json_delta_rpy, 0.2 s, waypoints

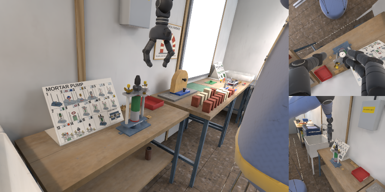R 629 -280 424, 0 0 -100, 55 84 0, 60, tips 0 -42 176, 15 41 178, -15 40 178. Base. Camera 149 402 528, 59 -74 -33, -76 -65 9

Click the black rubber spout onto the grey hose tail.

{"done": true}
